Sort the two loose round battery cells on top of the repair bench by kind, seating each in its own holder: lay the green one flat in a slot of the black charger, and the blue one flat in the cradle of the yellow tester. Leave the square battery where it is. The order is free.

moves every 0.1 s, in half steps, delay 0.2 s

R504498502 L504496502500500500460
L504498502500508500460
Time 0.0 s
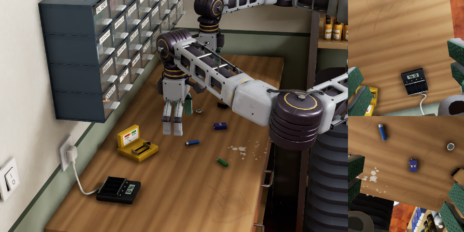C529 R520704697500600501524499597112e596656764 L493695591500600500476500403112e558655515

L504498502502520502460
R502496500 L506500506504538504460
L508504512504558506460
L512510518504572506478
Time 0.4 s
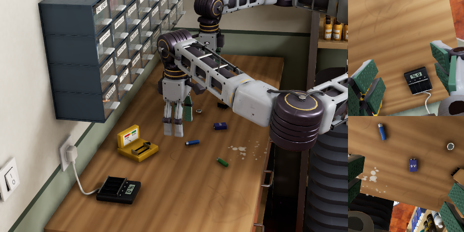C529 R520704697500600501524499597112e596656764 L493696591498600502461501408058e559655514

L517516524506580508500
L521522531506582510500e502504500
L525526537504582512500
L527528543502584512500
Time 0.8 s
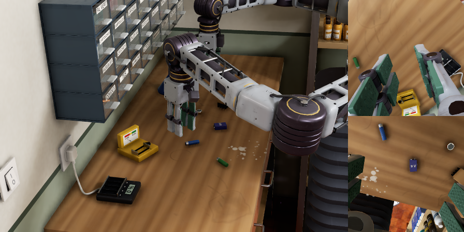C529 R520704697500600501524499597112e596656764 L496700596495600507417500444036e560657513

L529534547502582512500
L531540553502582514500
L535544555502582516500
L537546557500582518500e490516512
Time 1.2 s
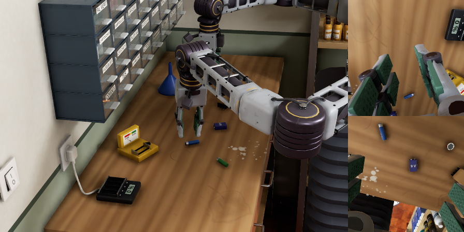C529 R520704697500600501524499597112e596656764 L501708606491599512400491503036e560660513

L537546557500580518500e488512514
L539546559500580518500e484512520
L539550559498580520500
L537550559497580522500
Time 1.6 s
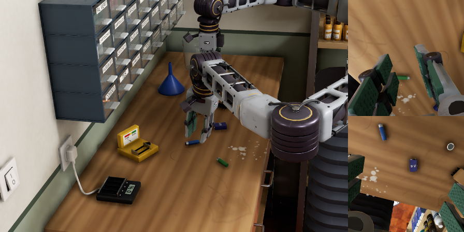C529 R520704697500600501524499597112e596656764 L509719619487598518422479559036e558663516

L537550559497580522500
L535550555495578524500
L535552553493580526500
L533548549493580526500e481514530
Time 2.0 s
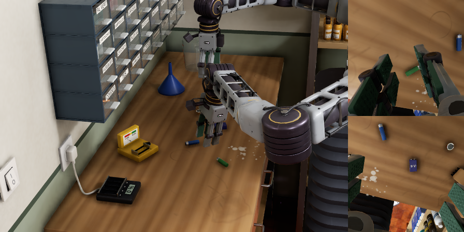C529 R520704697500600501524499597112e596656764 L516731631484596524473473592036e554668521

L531546545493578526500e483510526
L525544539493576528500e487514522
L523544533493576530500e489514522
L519540528491574530500
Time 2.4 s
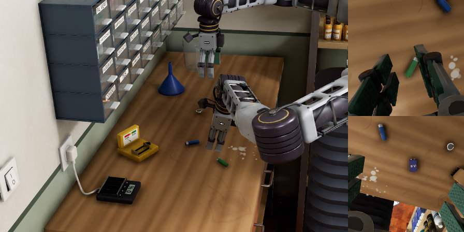C529 R520704697500600501524499597112e596656764 L522742641480594529535479591036e551671526

L516536520491570528500
L510528514493554524500
L506520508496536516500
L506512502498520508500
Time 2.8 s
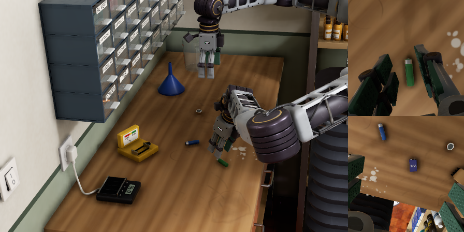C529 R520704697500600501524499597112e596656764 L525750646477591534577496563036e549673530

L504502500
hold
hold
hold
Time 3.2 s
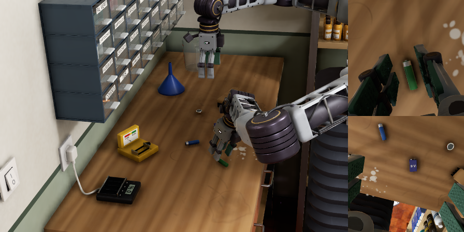C529 R520704697500600501524499597112e596656764 L525752647476591535583500556036e549673530

hold
hold
L504494500
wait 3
L498510500500500502494
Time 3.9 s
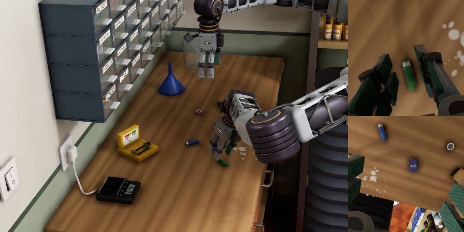C529 R520704697500600501524499597112e596656764 L525751647476591535583500556036e549673530

L494524502498498502488
L496528502
L500522500
L502512498
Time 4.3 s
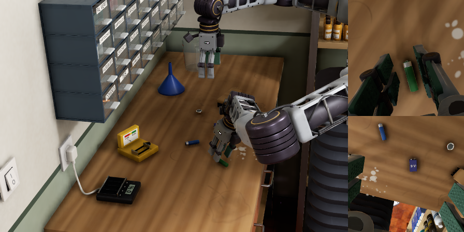C529 R520704697500600501524499597112e596656764 L524755647476591534582501557024e548675531

hold
hold
L502496500500500500495
hold
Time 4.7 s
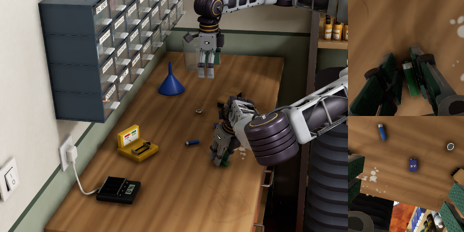C529 R520704697500600501524499597112e596656764 L524758647476591534582501557024e549676532

hold
hold
L502498500500500500488
hold
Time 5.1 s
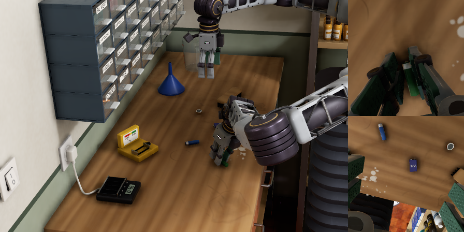C529 R520704697500600501524499597112e596656764 L524758647476591534582501557019e549676532

hold
hold
L502496498
L502488498
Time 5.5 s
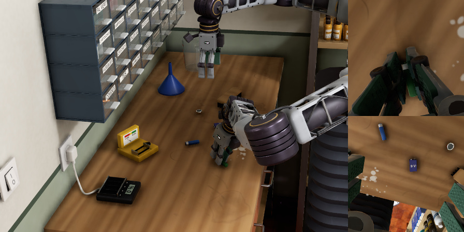C529 R520704697500600501524499597112e596656764 L524758647476591534582501557013e549676532

L498476498500498500500
L486458492500492500500
L470446481500484500500
L445450465498478498500
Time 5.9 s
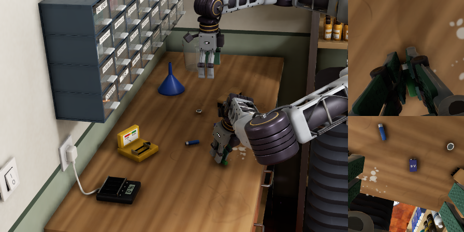C529 R520704697500600501524499597112e596656764 L523753646475591533581500559013e549674530

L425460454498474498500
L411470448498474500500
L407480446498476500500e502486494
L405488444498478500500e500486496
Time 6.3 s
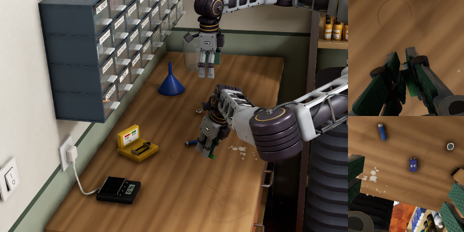C529 R520704697500600501524499597112e596656764 L507744637471591528569500573013e551670526

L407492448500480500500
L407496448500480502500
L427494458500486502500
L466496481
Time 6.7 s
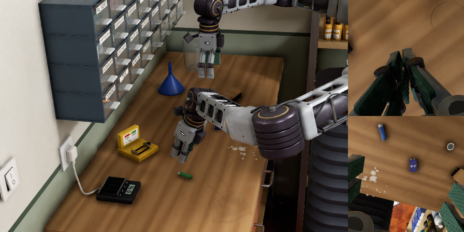C529 R520704697500600501524499597112e596656764 L486743625467592522556500583004e551668525

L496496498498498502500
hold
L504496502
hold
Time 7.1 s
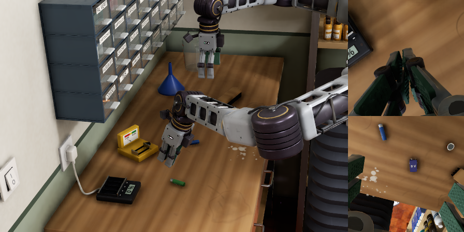C529 R520704697500600501524499597112e596656764 L482743623466592521554501584004e551668525

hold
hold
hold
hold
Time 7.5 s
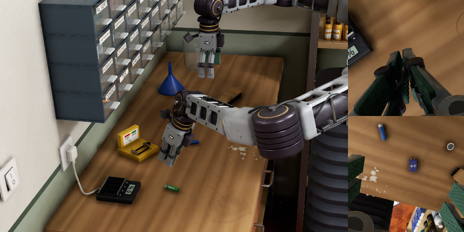C529 R520704697500600501524499597112e596656764 L482743623466592521554501584004e551668525

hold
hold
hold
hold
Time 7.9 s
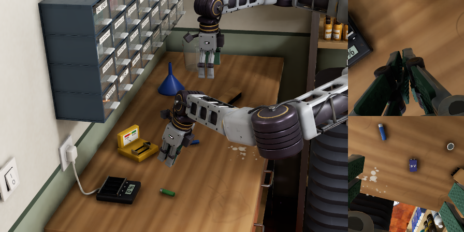C529 R520704697500600501524499597112e596656764 L482743623466592521554501584004e551668525

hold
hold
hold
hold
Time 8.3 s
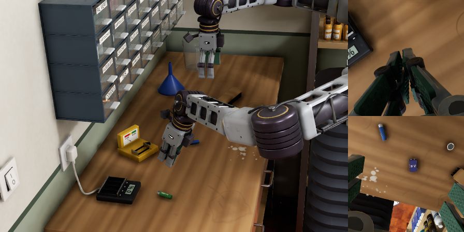C529 R520704697500600501524499597112e596656764 L482743623466592521554501584004e551668525

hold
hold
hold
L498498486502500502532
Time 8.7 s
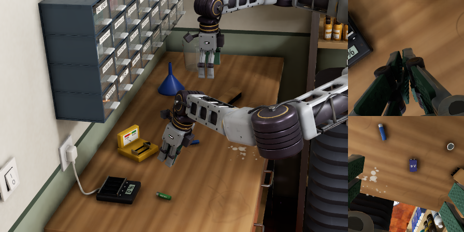C529 R520704697500600501524499597112e596656764 L482743623466592521554501584004e551668525

L495502468504498504500
L487510442506498506500
L482516424506498508500
L480524417506496510500
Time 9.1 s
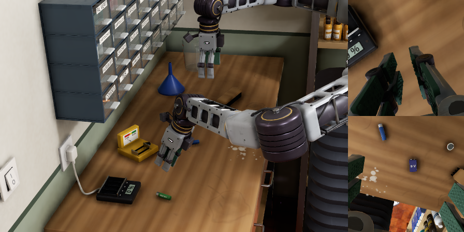C529 R520704697500600501524499597112e596656764 L480744617463590523553500585037e554668520

L484528432506498508500
L491524456504498506500
L496514480
L502506494
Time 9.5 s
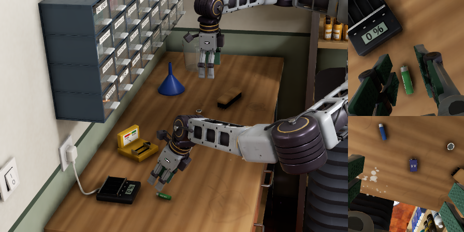C529 R520704697500600501524499597112e596656764 L476750602458587526552500586036e562670512

L502498500
hold
hold
hold
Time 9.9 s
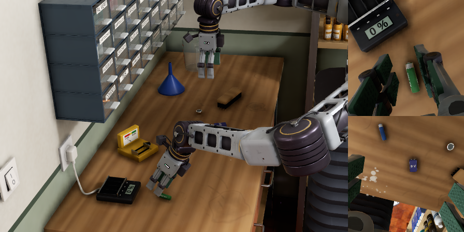C529 R520704697500600501524499597112e596656764 L476751601457587525551500586036e562670512

hold
hold
L502496504
hold
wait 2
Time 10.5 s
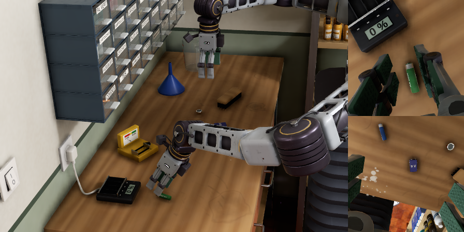C529 R520704697500600501524499597112e596656764 L476751601457587525551500586036e562670512

L502508500500502502494
L502520500502502502488
L504526500
L504522502
hold
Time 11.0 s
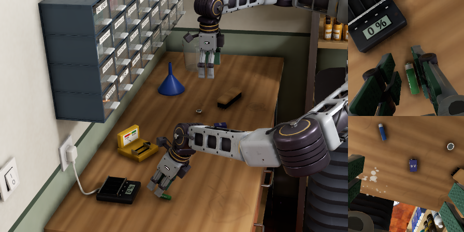C529 R520704697500600501524499597112e596656764 L476754601457586527552500585024e562671513

L502500500
hold
L502496500498500500495
hold
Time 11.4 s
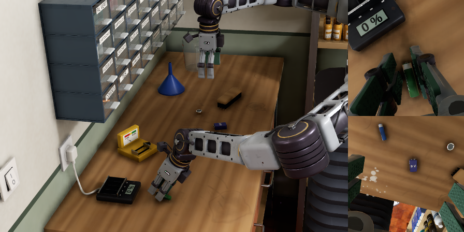C529 R520704697500600501524499597112e596656764 L476757601457586527552500585024e562672513

hold
hold
L504496500500500500488
hold
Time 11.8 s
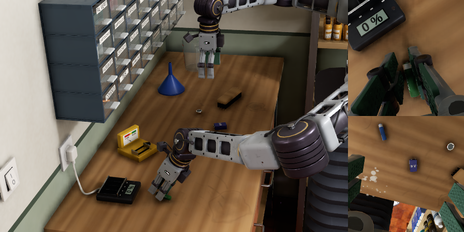C529 R520704697500600501524499597112e596656764 L476757601457587526552500585019e561672513

hold
L502498502
L502492502
L502482502
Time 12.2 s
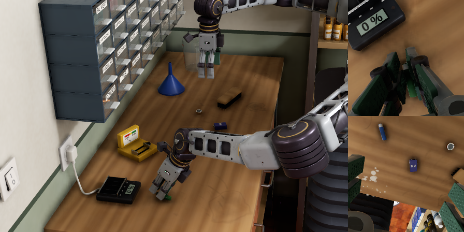C529 R520704697500600501524499597112e596656764 L476757601457587526552500585013e561672513

L490466504500494500500e490488508
L474452509500488500500e480488520
L448450517500482500500e465492537
L423460524500476500500e451494557
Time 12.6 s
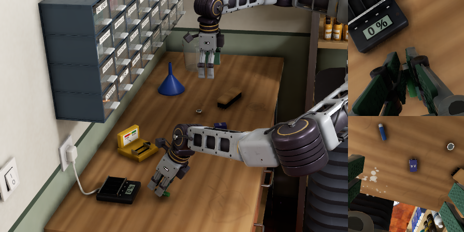C529 R520704697500600501524499597112e596656764 L473751602456587524548500588013e560670514

L405472530498476500500e442506577
L397482532498478502500e442508587
L403492530500480502500
L413498524500484504500
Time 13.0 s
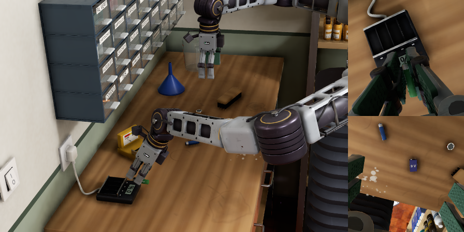C529 R520704697500600501524499597112e596656764 L453745608454587516533500594013e549670528

L434498518500490504500
L460498511500494502500
L484498504
L496498500500500502500
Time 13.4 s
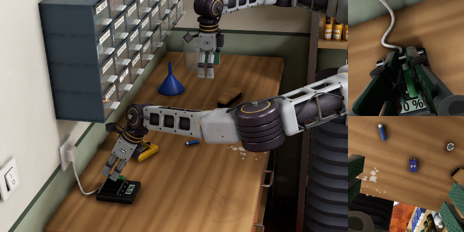C529 R520704697500600501524499597112e596656764 L438746612452587512525500597013e543672542

hold
hold
hold
hold
hold
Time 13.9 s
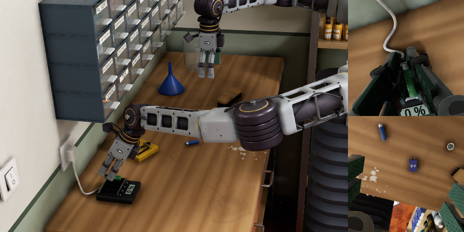C529 R520704697500600501524499597112e596656764 L437746612451586512525500597013e542672543

hold
L504496498
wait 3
L506504500
L506512502500498500500
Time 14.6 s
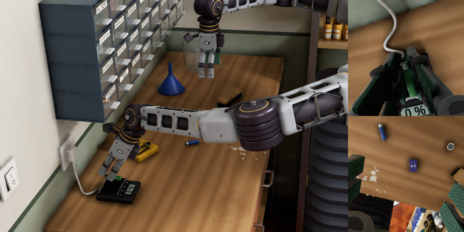C529 R520704697500600501524499597112e596656764 L437746612451586512524500597013e543672543

L506512500
L504508500
L504508500
L504508502
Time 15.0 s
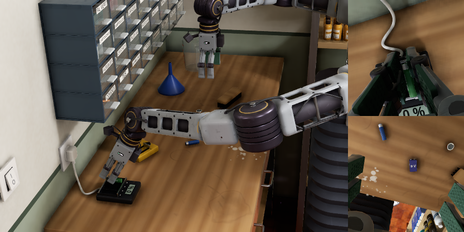C529 R520704697500600501524499597112e596656764 L438749612451586512524500597013e543674543

L504504500
L504504500500500500510
L502504500500500500506
hold
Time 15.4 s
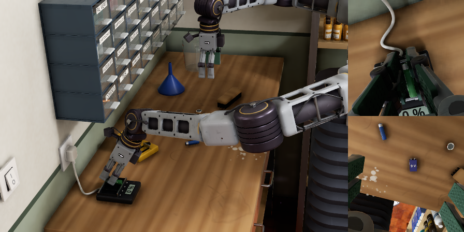C529 R520704697500600501524499597112e596656764 L438750612451586512524500597015e543674543

hold
L502498498
L500486500
L498474500
L500474500
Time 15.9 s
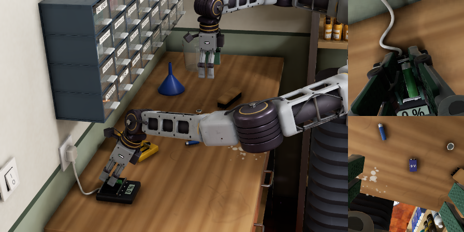C529 R520704697500600501524499597112e596656764 L438750612451586512524500597019e542674543

L502484500
L504490500
hold
hold
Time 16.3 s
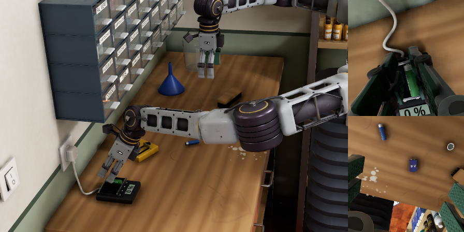C529 R520704697500600501524499597112e596656764 L437746612451586512524500597019e542673543

L502498502500500500489
hold
L504496500
hold
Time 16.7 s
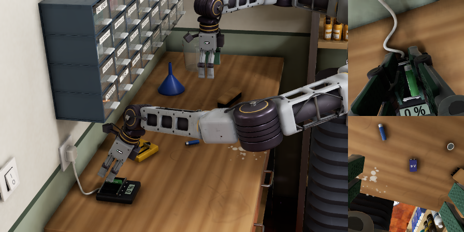C529 R520704697500600501524499597112e596656764 L437746612451586512524500597009e542673543

L504498500
L502508500
L502518500
L504522500
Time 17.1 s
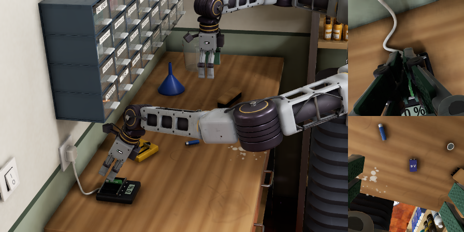C529 R520704697500600501524499597112e596656764 L437747612451586512524500597006e542673543

L504530500
L504532498
L504532498
L504530498
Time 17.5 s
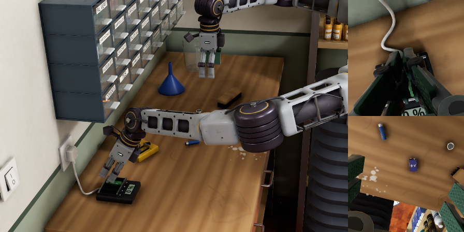C529 R521704697500600501524499597112e596656764 L437749612451586512524500597005e542675544

hold
hold
L504538498
L504544498e498512516
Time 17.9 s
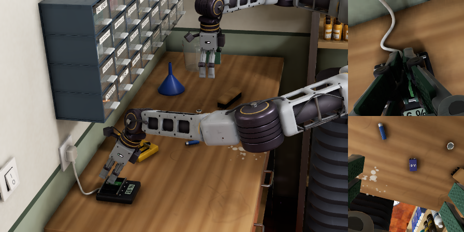C529 R521704697500600501524499597112e595656764 L437749612450586512524500597005e542675545

L504546498
hold
hold
R492512494502492494460 L504536498
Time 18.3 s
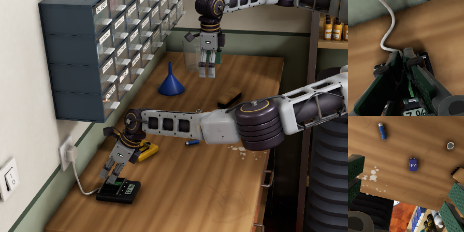C529 R521704697499600501524500597112e595656764 L437749612450586512524500597005e542674545

R488526486502484488460 L504526498
R479552473502476484460 L510506496
R473574463502470480460 L518482494
R471590457502470480460 L540462489
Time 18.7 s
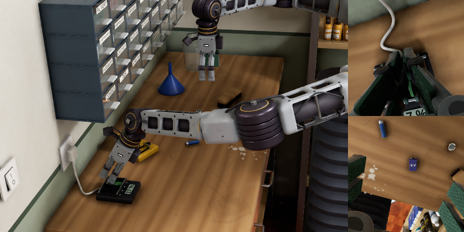C529 R519708696505600502516497599096e590658759 L437749612451586512524500597006e542674544

R471594455500474484470 L560444483500500502540
R475596457500476484500 L577438480500500500540
R475598461498476484500 L580434482500500500540
R475596467498476484500 L568432486500500500540
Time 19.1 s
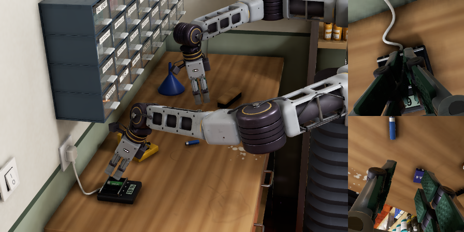C529 R511729687520598505494496600036e579667743 L446742610451586512524500597009e547669532

R477588473496476486500 L550438489500500498540e517472470
R484564484496482490500 L528454495500500498540
R492538492498488494500 L516472500500500498540
R500516500 L510488502500500498522
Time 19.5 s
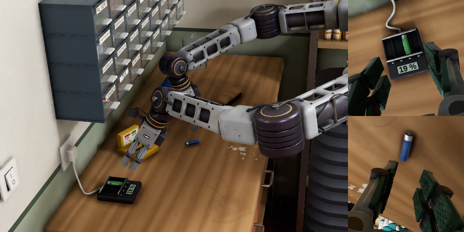C529 R506748679532594508476499597036e572675726 L459729606451586512524500597080e552663523

R504502502
hold
hold
hold
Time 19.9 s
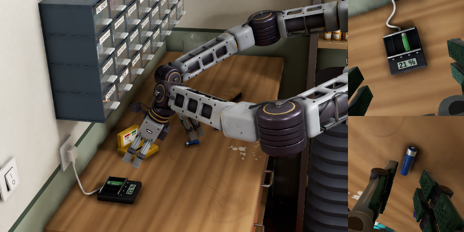C529 R505752679533594509473500596036e572676724 L460727606451586512524499597112e553663522

R502496500
R506502498500500500494
R512516496
R512524498500500500489
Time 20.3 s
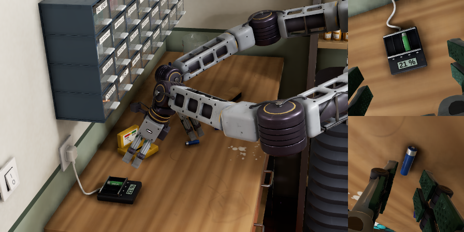C529 R505752678533594509473500596036e572676724 L460727606451587512524499597112e553663522

R508524500
R504516500500500500496
R504506500
hold
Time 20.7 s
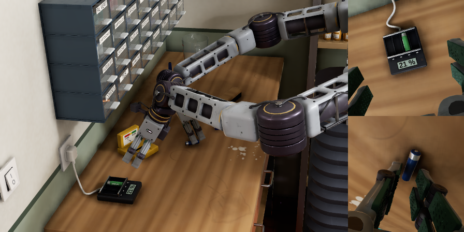C529 R506757678533594509473500596022e572679723 L460727606451587512524500597112e553663522

hold
R504498502500500502487
hold
hold
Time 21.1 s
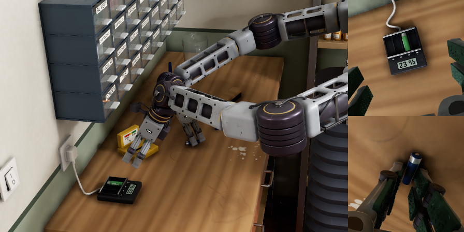C529 R506758678533594510473500596018e572679723 L460727606451587512524499597112e553663522

hold
R502492502
R502484502500502500500
R500472500502510504500
